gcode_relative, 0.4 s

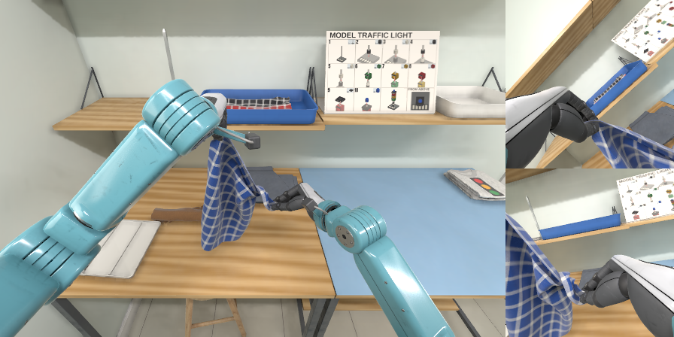R 559 -62 1073, 30 76 -58, 95 -29 11, 0, tips 14 40 125, 20 50 125, 4 48 125. L 576 71 1262, 52 1 -86, -86 -1 -52, 0, tips 15 -43 123, 21 -54 125, 4 -54 124. Base. Head 0 34. Camera 127 0 1479, 83 0 -56, 0 -100 0

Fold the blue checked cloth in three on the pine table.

T1 G91 G1 X-0.1 Y0.3 Z-0.8 A0.2 B0.1 C0.1 S0.0
T2 G91 G1 X0.5 Y0.1 Z0.6 A0.0 B-0.2 C0.0 S0.0
